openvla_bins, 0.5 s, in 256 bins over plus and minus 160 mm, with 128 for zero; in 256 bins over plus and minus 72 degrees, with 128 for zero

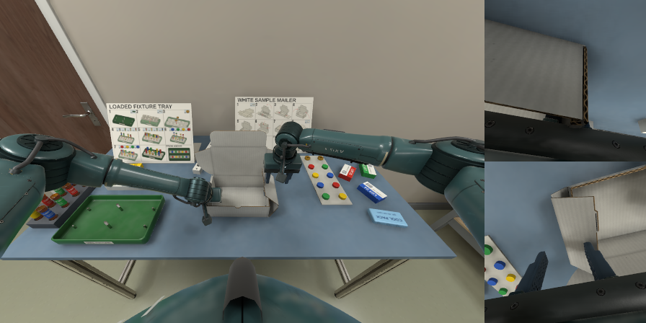R 127 67 589, 1 64 76, -100 -1 2, 58. L -127 150 658, 1 32 95, -100 0 1, 9. Base. Head 0 40. Camera 559, 0 -77 -64

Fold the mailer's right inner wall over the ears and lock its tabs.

102 140 145 144 129 127 167 128 128 128 128 128 128 1 128 128 128 128 128
